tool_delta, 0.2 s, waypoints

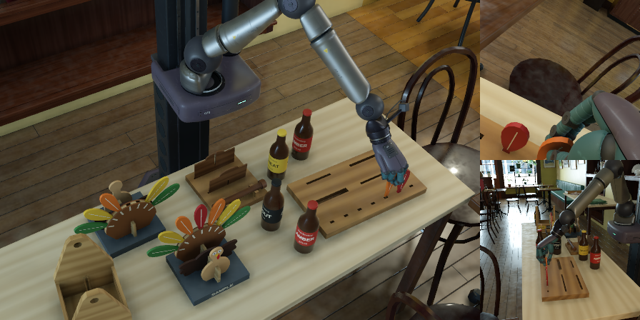R 513 1283 1158, 15 99 9, 50 0 -87, 1, tips 15 38 125, 25 53 126, 6 56 125, -10 40 58, -21 40 52. Base. Camera 1401, 4 73 68, 100 -5 0

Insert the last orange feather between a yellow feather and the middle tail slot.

R500500499500500500499t502514495i498492497m499494498r500502498l500501499 B500500500
